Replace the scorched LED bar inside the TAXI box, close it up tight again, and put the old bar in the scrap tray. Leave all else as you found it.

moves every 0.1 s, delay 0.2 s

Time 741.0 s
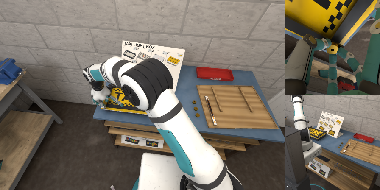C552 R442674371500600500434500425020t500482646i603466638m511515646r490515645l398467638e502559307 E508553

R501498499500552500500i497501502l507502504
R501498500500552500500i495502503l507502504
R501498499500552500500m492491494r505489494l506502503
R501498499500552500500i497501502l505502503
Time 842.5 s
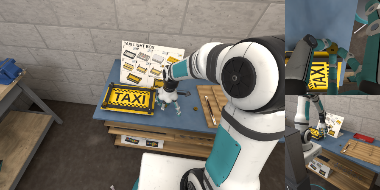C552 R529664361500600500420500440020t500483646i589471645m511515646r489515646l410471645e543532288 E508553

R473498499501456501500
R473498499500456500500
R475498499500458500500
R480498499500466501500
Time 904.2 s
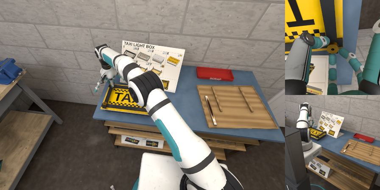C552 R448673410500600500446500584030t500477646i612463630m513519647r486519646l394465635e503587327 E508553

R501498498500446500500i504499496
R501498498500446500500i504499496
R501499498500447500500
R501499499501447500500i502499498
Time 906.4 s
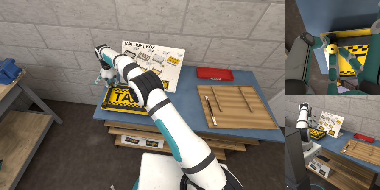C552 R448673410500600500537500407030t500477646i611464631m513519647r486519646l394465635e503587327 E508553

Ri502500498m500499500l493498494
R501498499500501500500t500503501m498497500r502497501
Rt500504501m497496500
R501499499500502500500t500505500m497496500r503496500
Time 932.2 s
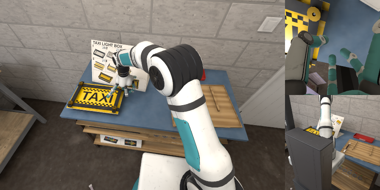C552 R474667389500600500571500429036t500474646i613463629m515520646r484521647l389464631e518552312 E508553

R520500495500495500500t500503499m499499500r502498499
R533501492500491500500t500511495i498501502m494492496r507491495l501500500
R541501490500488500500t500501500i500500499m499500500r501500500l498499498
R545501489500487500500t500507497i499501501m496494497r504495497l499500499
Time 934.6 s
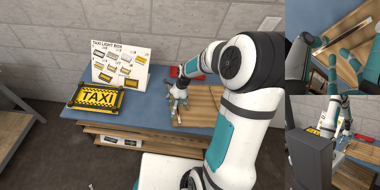C552 R551672372500600500600500497032t500476646i612464630m514519646r486520646l391465633e550537300 E508553

R516530499500500491500
R511530499500500493500
R505525499
R502517499
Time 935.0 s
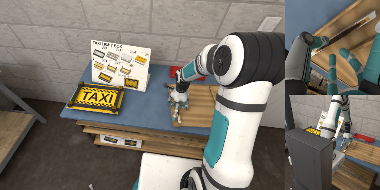C552 R556683371511599499599489497032t500476646i612464630m514519646r486520646l391465633e549542308 E508553

R501510499
R501505498
hold
hold
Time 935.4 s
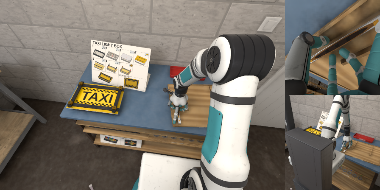C552 R557690372512599499599488497032t500476646i612464630m514519646r486520646l391465633e549545312 E508553

R501500499t500502501m498497501r501498501
Rt500503501m498496501r502497501
Rt500504501m497495500r503496500
Rt500505500m496494499r504495499
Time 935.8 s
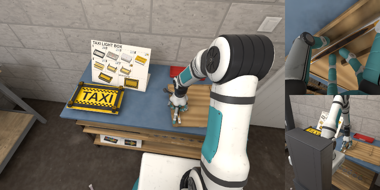C552 R557690372512599500599488497028t500479646i612464630m513517647r486518647l391465633e549545312 E508553

Rt500505500m496495499r504495499
Rt500505500m498497499r503496500
Rt500501500r500499500
Rt500507495i498500502m495493495r503495496l498499498
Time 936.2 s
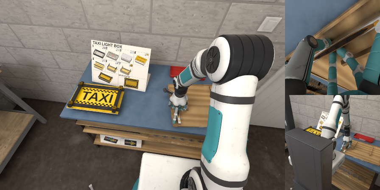C552 R557690372512599500599488497019t500483647i612464630m510514648r490514647l391465633e549545312 E508553

Rt500514491i494502505m491487491r507489492l501500500
Rt500519488m489484489r510486490l504501503
R501496498i494502505m491485490r509487491l505502504
R501489499i494502505m492486491r507488492l503501503
R503479504500495500500i494502505l502500501
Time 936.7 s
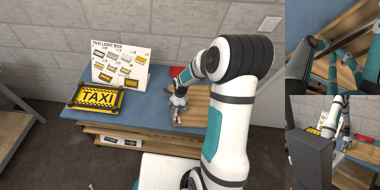C552 R557690371512599500599488497014t500484646i607465634m508512646r492513645l396466637e549545312 E508553

R506469511501489500500i494502504m493486491r506488493l501500500
R511463523502481501500i495502504l502501501
R516461535502474501500i496501503l505502503
R520469546502471501500i497501502r505488493l506502504
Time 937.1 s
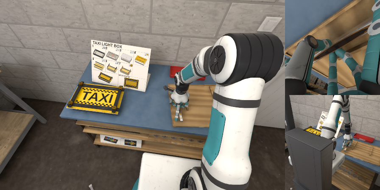C552 R559680375512599502599488508014t500484646i600468640m508512646r492512645l400467640e550541306 E508553

R524482555502471500500i501500499
R526494559503471499500m494485492l503501502
R526498560504471499500i499500500l501500500
R526499559504471498500
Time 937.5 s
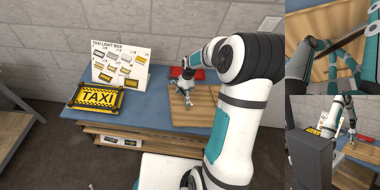C552 R567670396509599509587488548014t500484646i598469641m508512646r492512645l406469643e555546313 E508553

R526499560504472497500i496501502m494485491
R526499560505472496500i496501502m495485491l502501501
R526499560505472496500i496501502r504487493l503501501
R525501557505474495500i496501502
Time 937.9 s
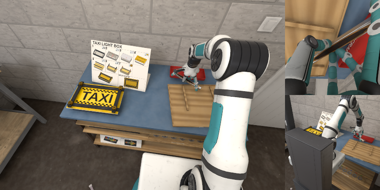C552 R578670422506598516560483579014t500484646i595469642m508512646r492512645l407469643e561560326 E508553

R522503551505476495500i496501502m495485491l503501501
R517505539505481496500
R511507525504487497500
R506506513502492498500
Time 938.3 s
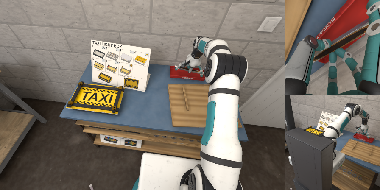C552 R588671446505597524525476594014t500484646i591470645m508512646r492512645l410471645e566580336 E508553

R502503504
hold
Rt500519488m496484491r503487493
R500498499501500500500
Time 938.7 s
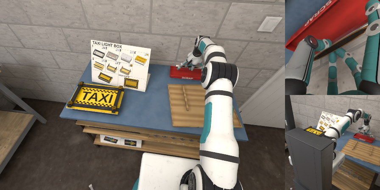C552 R590673451504596526516473595014t500484646i590471645m508512646r492512645l411471645e567585338 E508553

hold
hold
R500506502
R499514506
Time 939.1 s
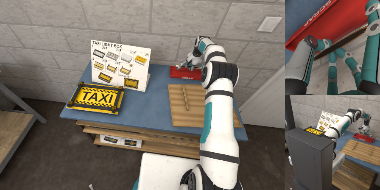C552 R590673451504596527516473595014t500484646i590471645m508512646r492512645l411471645e567585338 E508553

R498523509500499500500
R498526510m497484491
R499525509501499499500
R499519507
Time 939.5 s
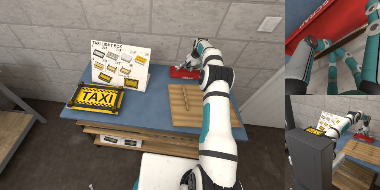C552 R590680454504596527515473595014t500484646i590471645m508512646r492512645l411471645e567596341 E508553

R500513502
R500509499
R501504498
Rm497483491r502487493
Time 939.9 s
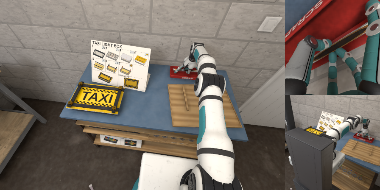C552 R589689457505596527514472595014t500484646i590471645m508512646r492512645l411471645e567604342 E508553

hold
hold
R500499499t500510494m498492496r501493497
Rt500501500m499500500r500500501
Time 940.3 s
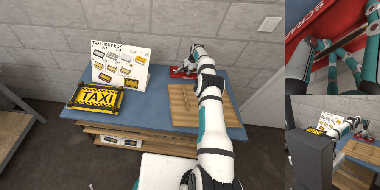C552 R589689457505596528514472595014t500483646i590471645m509511646r492512645l411471645e567604343 E508553

Rt500500499m500501500r500501500
Rt500500499m501501500r499501500
Rt500500499
Rm501500500r499501500
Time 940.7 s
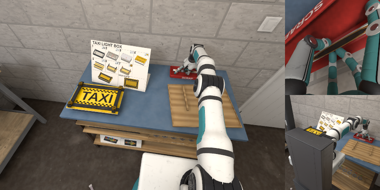C552 R589690457505596528514472595018t500481647i590471645m509513647r492513646l411471645e567605343 E508553

Rt500498500m503502500r498502500
Ri503499499m503503500l497499499
Ri508498496m503504500r498502500l492497496
Ri513496492l487496492
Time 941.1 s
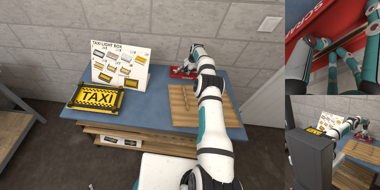C552 R589690457505596528514472595021t500480646i590471645m511514646r490515646l411471645e567605343 E508553

R501495497500500501500t500499500i512496492r498502501l487496492
R500488496i511496492l488496491
R500477493i510497492l490497493
R498469487i508498493l492498494
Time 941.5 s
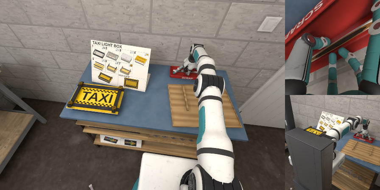C552 R590688457504596528514472595026t500479646i603466637m513517646r488517646l397467637e567602342 E508553

R498462483
R498461481l498499498
R499467484
R500476488
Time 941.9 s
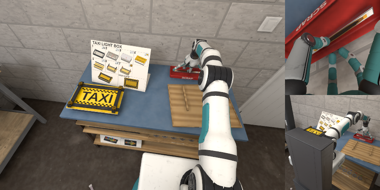C552 R589675452504596528514472595027t500478646i612464630m513517647r488517646l388464630e566583338 E508553

R500486493
hold
hold
hold
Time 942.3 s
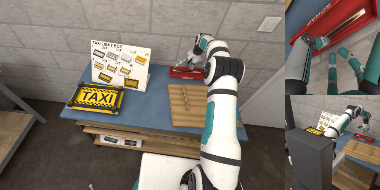C552 R588666448504596528514472595027t500478646i612464629m513517647r488517646l388463630e565577335 E508553

hold
R499496490499499501500t500498500m501502500r498502500
R497492479497499501500t500494500m503505500r496505500
R494486464495500501500t500491500m505507500r495507500
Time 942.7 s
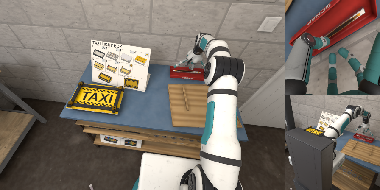C552 R588667448504596527514472595027t500478646i612464629m513517647r487517646l388463630e565576334 E508553

R491483453493500501500t500490500m506509500r494509500
R490481446492499501500t500490500m507509500r493509500
R490481442491499501500t500489500m507510500r493510500
R490480441491500501500t500489500m507510500r493510500
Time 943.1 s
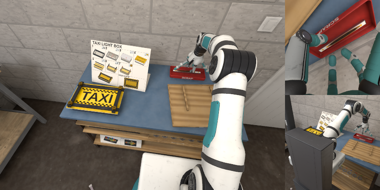C552 R585661432502598520514480597047t500468646i612464629m518525646r482525646l388463630e563560324 E508553

R490480441490500501500t500489500m507510500r493510500
R490481444490499501500t500489500m507509500r493509500
R491483449491499501500t500489500m507509500r493509500
R493487462494500501500t500491500m506508500r494508500
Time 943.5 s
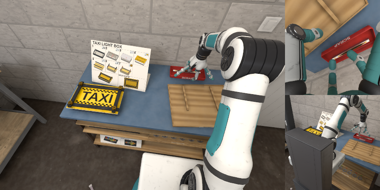C552 R580653407501600508513492599076t500454646i612464629m527537647r473537646l388463630e560545311 E508553

R496491475496500501500
R499495488
R500498495
R500500498499500500500
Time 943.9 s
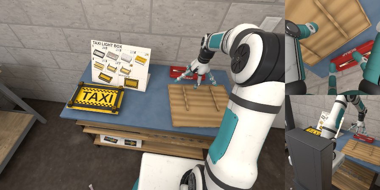C552 R577648393500600501513499599097t500443646i612464629m533546647r467545646l388463630e559540303 E508553

hold
R501499499
hold
hold
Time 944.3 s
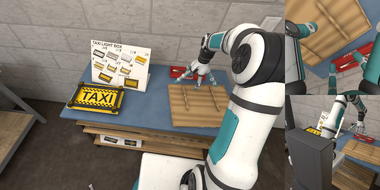C552 R577648393500600500513500599098t500443646i612464629m534546646r466546646l388463630e559540303 E508553

hold
hold
hold
hold
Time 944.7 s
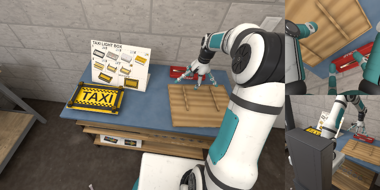C552 R577648393500600500513500599098t500443646i612464629m534546646r466546646l388463630e559540303 E508553

hold
hold
hold
hold
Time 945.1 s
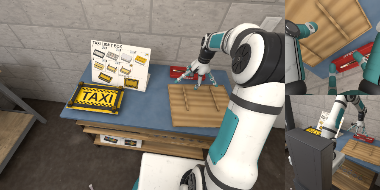C552 R577648393500600500513500599098t500443646i612464629m534546646r466546646l388463630e559540303 E508553

done
